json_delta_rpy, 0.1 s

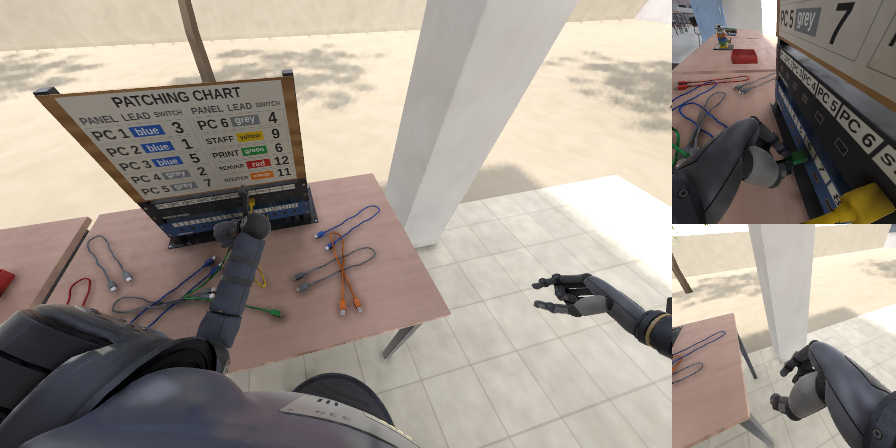R 447 -337 993, 9 64 -77, 99 -14 0, 17, tips 15 25 124, 15 69 126, 6 43 74, -10 40 66, -22 39 60. L 466 496 879, 55 35 -76, 53 -85 0, 0, tips 14 -38 123, 17 -56 126, 7 -44 65, -10 -41 58, -21 -40 52. Base. Head 18 50. Camera 121 23 1461, 61 20 -76, 31 -95 0

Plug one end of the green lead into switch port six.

{"left": {"position": {"x": -1.9, "y": -1.9, "z": 2.5}, "grip": 0.13, "thumb": {"thumb_x": -0.2, "thumb_y": 5.6, "thumb_z": 1.1}, "index": {"index_x": -0.5, "index_y": -6.1, "index_z": 0.7}, "middle": {"middle_x": 0.0, "middle_y": 1.0, "middle_z": 1.4}, "ring": {"ring_x": 1.0, "ring_y": 3.0, "ring_z": 2.7}}}
